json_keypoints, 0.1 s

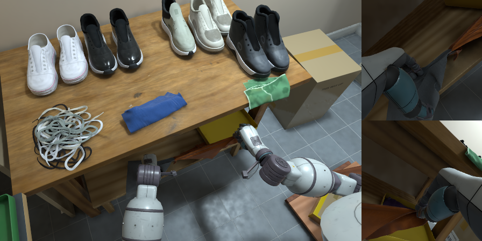R 722 -129 568, 58 -9 -81, 80 -14 59, 0, tips 19 49 154, 30 60 154, 5 62 155. L 794 254 384, -6 1 -100, -98 18 6, 80, tips 22 -8 153, 30 -107 155, 6 -108 154. Base. Camera 342 345 1495, 50 -25 -83, -43 -90 1
{"right": {"points": [652.2, -118.2, 665.5, 713.7, -128.0, 562.4, 729.6, -130.9, 574.1], "thumb": [19.0, 48.9, 154.1], "index": [29.6, 60.2, 154.0], "middle": [5.4, 62.0, 154.7]}, "left": {"points": [801.7, 253.1, 504.1, 745.3, 263.2, 387.5, 842.9, 245.1, 381.2], "thumb": [21.6, -7.9, 152.9], "index": [29.9, -107.3, 155.4], "middle": [5.8, -108.3, 154.3]}, "base": [0.0, 0.0, 0.000]}

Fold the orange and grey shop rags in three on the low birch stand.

{"right": {"points": [652.3, -118.5, 665.3, 713.7, -128.8, 562.2, 729.6, -131.6, 573.9], "thumb": [22.9, 67.3, 147.5], "index": [29.1, 50.2, 150.4], "middle": [6.1, 57.5, 152.4]}, "left": {"points": [802.5, 253.8, 501.5, 744.7, 263.8, 385.4, 843.2, 246.0, 378.2], "thumb": [21.8, -7.6, 153.8], "index": [29.9, -108.4, 154.4], "middle": [4.8, -109.1, 154.8]}}
